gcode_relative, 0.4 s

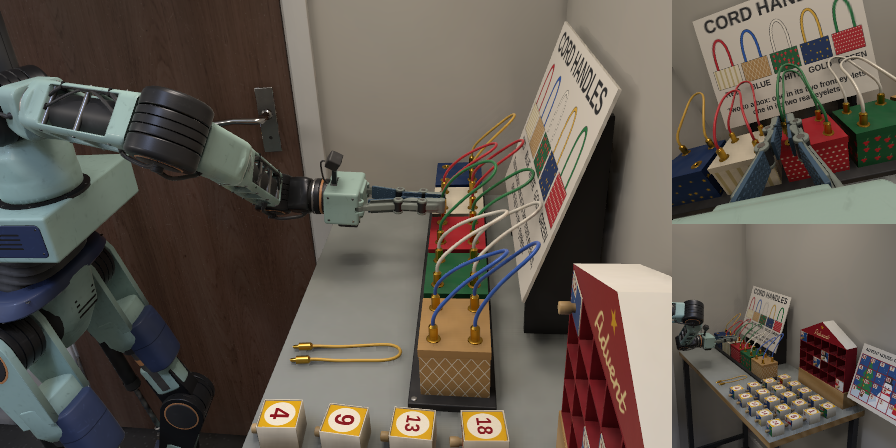R 663 134 127, 100 1 -8, 1 -100 -1, 10. Base. Camera 725 -816 584, -22 86 -45, 98 19 -11

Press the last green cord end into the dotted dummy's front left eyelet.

G91 G1 X0.0 Y0.0 Z0.0 A0.0 B0.0 C0.0 S0.2
